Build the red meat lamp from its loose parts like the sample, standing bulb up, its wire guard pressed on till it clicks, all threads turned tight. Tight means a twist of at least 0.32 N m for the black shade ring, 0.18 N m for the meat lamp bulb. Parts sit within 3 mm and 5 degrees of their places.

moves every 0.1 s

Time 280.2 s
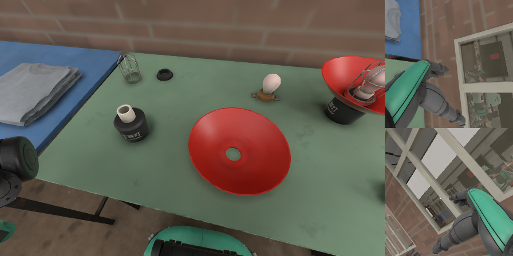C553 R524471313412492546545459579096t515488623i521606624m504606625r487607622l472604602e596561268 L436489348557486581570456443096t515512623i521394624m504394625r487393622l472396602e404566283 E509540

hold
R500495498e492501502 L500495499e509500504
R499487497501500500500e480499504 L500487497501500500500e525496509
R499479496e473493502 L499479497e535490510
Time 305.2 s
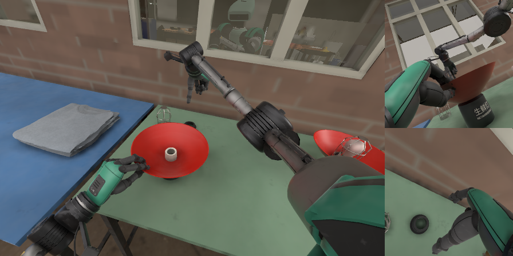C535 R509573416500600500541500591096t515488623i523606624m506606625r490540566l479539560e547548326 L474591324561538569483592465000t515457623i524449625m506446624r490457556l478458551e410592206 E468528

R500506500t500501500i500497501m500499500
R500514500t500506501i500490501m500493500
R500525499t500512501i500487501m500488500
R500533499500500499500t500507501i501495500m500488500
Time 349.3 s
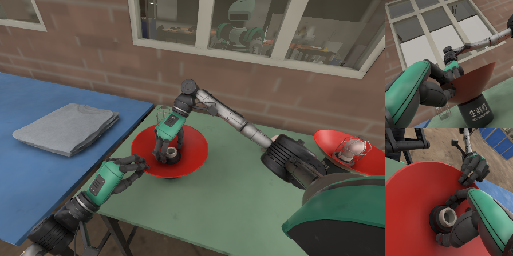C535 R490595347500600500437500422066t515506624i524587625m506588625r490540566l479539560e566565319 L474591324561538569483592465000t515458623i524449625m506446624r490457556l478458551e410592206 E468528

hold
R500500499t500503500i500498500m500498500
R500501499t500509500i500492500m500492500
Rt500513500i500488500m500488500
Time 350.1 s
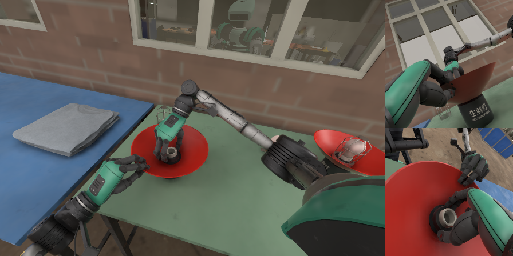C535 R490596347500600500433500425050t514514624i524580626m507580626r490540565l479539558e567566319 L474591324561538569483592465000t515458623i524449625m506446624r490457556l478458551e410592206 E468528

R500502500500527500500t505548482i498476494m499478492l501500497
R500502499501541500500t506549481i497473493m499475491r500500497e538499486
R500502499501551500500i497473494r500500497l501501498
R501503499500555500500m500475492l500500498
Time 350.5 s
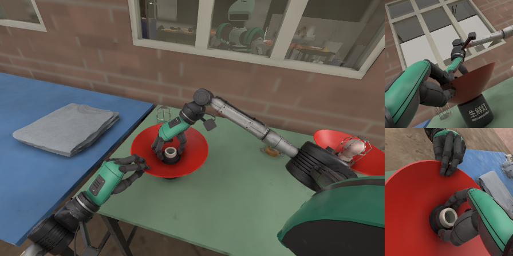C535 R490596347501600500402501481049t514516624i525580625m506579625r491540561l479540556e581565314 L474591324561538569483592465000t515458623i524449625m506446624r490457556l478458551e410592206 E468528

R500503500500553500500r500500497l500500498
R500502499500540500500
R500502499500526501500r500500497l500501498
R500502500500519500500e504503495
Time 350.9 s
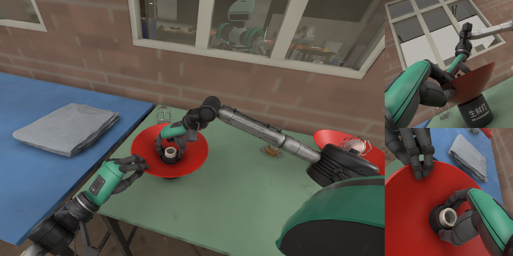C535 R490596347500600500405500530049t513516624i526579625m507579625r491540559l479540554e590562309 L474591324561538569483592465000t515458623i524449625m506446624r490457556l478458551e410592206 E468528

R500502500501518500500
R500503500501518500500t508549481i495474494r499501499l500501498
R500503500500518499500
R500503500499529499500
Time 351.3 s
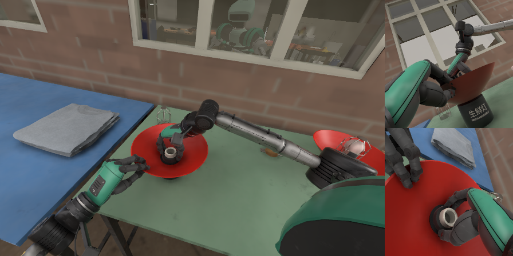C535 R490596347500600500419500559049t514515624i524580625m506579625r490541557l478541551e590564308 L474591324561538570483592465000t515458623i524449625m506446624r490457556l478458551e410592206 E468528

R500503499500544499500t508549481r500502499
R500504499501552499500
R500504499500551499500
R500503499500536499500
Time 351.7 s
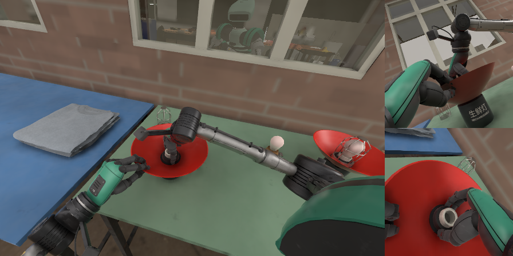C535 R490596347499600500477500597049t515515624i524580625m506579625r490542556l478541551e580572310 L474591324561538570483592465000t515458623i524449625m506446624r490457556l478458551e410592206 E468528

R500503499500516499500
hold
R500503500
Rt505545485i497475495m500478493
R500503500500500499500t502522496i499489499m500490498
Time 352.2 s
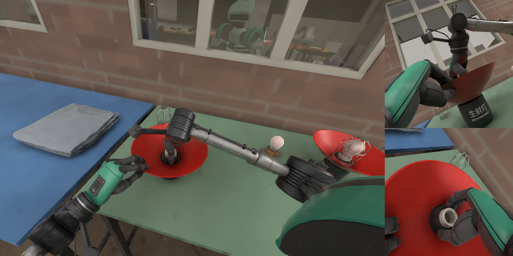C535 R490597347499600500484500599049t516515624i524580625m506579625r490542556l478541551e576575310 L474591324561538569483592465000t515458623i524449625m506446624r490457556l478458551e410592206 E468528

R500502500t500499500i500501500m500500501
Rm500501500
R500501500t500499500i500502500m500502500
R500499499500492500500t500499500i500502500m500502500
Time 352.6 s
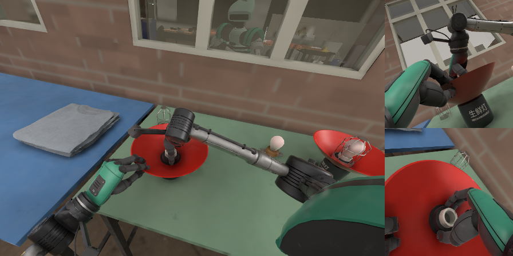C535 R490596347500600500483500598055t516512625i525582625m506581625r490542556l478541551e576574310 L474591324561538569483592465000t515458623i524449625m506446624r490457556l478458551e410592206 E468528

R500497499499482500500t500498500i500504500m500504500
R500496500499469500500t500491499i499509500m500510500r500500503l500500503
R500498500499457500500t500493500i499507500m500510500r500499504l500499503
R501499500500451501500t500496500i499503500m500504500r500498507l501498506
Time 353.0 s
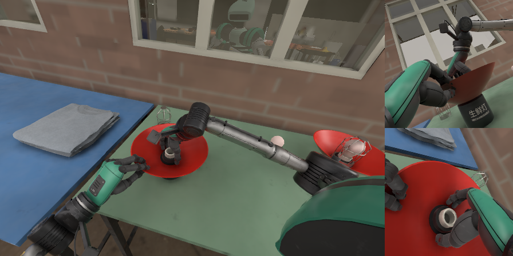C535 R490596347501600500436501577071t515505624i524590625m506591626r490542560l478541554e585569309 L474591324561538569483592465000t515458623i524449625m506446624r490457556l478458551e410592206 E468528

R501499501500449501500i500498500m500498500l500499503
R500498501499449501500t500501500i500497500m500496500r500501503l500500503
R499498501499450501500r500500502l500500502
R499499501499450502500r500500502
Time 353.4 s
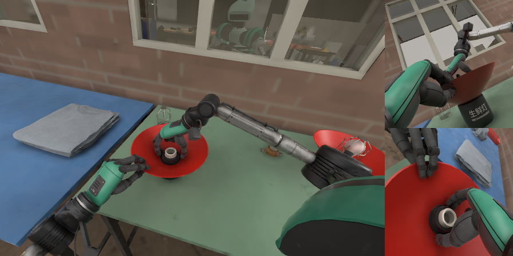C535 R490595347502600500402501520067t515505624i524587625m506588626r490541564l478540557e588564310 L474591324561538569483592465000t515458623i524449625m506446624r490457556l478458551e410592206 E468528

R500499501499449502500t500501500
R500500500499449501500r500499501l500500501
R499502500499449500500
R499502500499456500500
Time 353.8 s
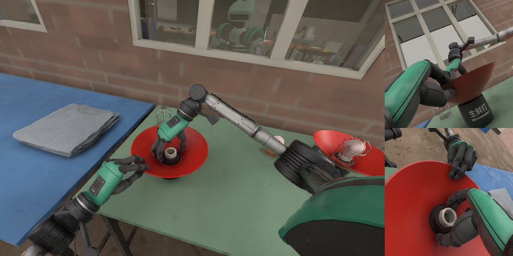C535 R490596347500600500415500447066t515506624i524587625m506587626r490540566l478539559e574567316 L474591324561538569483592465000t515458623i524449625m506446624r490457556l478458551e410592206 E468528

R499501500499467500500
R500500499500481500500
hold
R501500500500499499500
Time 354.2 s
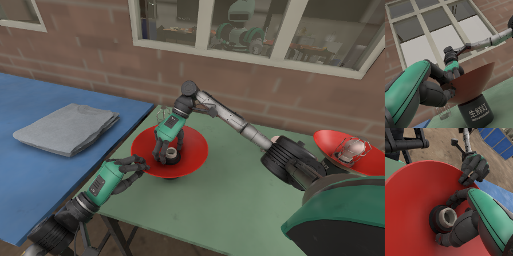C535 R490596347500600500436500423066t515506624i524587625m506587626r490540566l478540559e566566319 L474591324561538569483592465000t515458623i524449625m506446624r490457556l478458551e410592206 E468528

hold
Rt500502500i500499500m500499500
R500500500500500500500t500507500i500494500m500493500
Rt500512500i500488500m500488500
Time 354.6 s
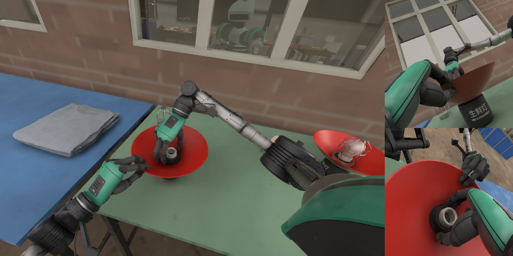C535 R490596347500600500437500423058t516510624i524583626m506583626r490540566l478540559e566566319 L474591324561538569483592465000t515458623i524449625m506446624r490457556l478458551e410592206 E468528

R500499499500499500500t499512500i500488500m501488500
Rt500511500i500501500m501500500
Rt500512498i499495499m500495498r500500499
Rt502531493i498485498m499485495r500500497l501500498
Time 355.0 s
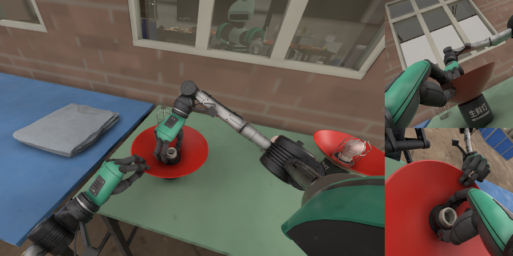C535 R490596347500600500437500422051t515515624i523581625m506580625r490540565l478540559e566566319 L474591324561538569483592465000t515458623i524449625m506446624r490457556l478458551e410592206 E468528

Rt504545484i498474495m499475492
Rt505546483i498474495m500475492r500500497l501501497
Rt505548481i498472493m500473491r500500497
Rm500474491r500500497l500500498
Rr500500497l500500498
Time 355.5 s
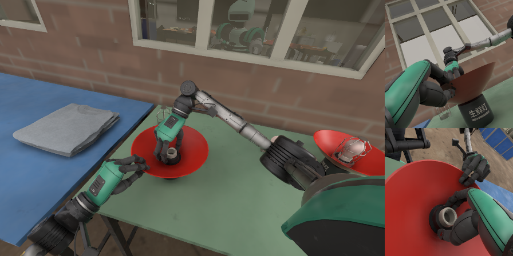C535 R490596347500600500437500422049t515516625i524580625m506579625r490540561l479540556e566566319 L474591324561538569483592465000t515458623i524449625m506446624r490457556l478458551e410592206 E468528

Rr500500497l500500498
hold
Ri497473494r500501498l500501498
hold
R500500500500508500500
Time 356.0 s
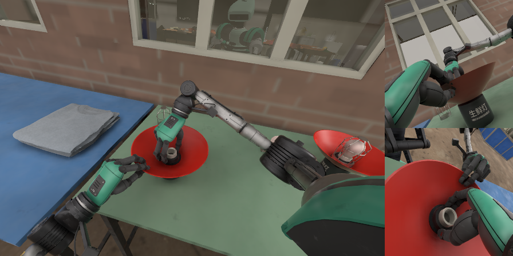C535 R490596347500600500437500422049t515516625i524580625m506579625r491541557l478541552e566566319 L474591324561538569483592465000t515458623i524449625m506446624r490457556l478458551e410592206 E468528

R500502499500518500500r499501499l500501499
R501502499500522501500
R501502499500521501500
R500503500500520500500t507548481r500502499
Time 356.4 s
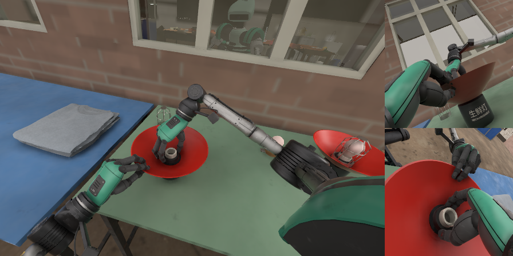C535 R490597347500600500418500443049t514516624i524580625m506579625r490541557l478542551e573567316 L474591324561538569483592465000t515458623i524449625m506446624r490457556l478458551e410592206 E468528

R499503500500520500500e518498494
R500503500500520500500
R500503499499520500500
R500503500499520500500
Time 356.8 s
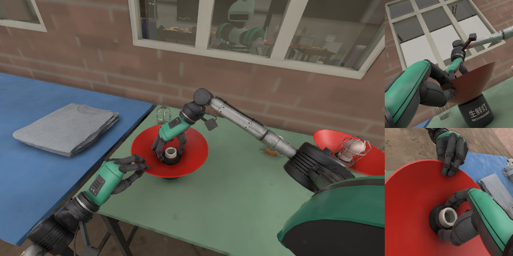C535 R490596347500600500405500470049t514515624i524580625m506579625r490543556l478542551e580566313 L474591324561538569483592465000t515458623i524449625m506446624r490457556l478458551e410592206 E468528

R499503500500520500500
R499503500501520500500t510549481
R500503501500520499500
R500503502500517499500
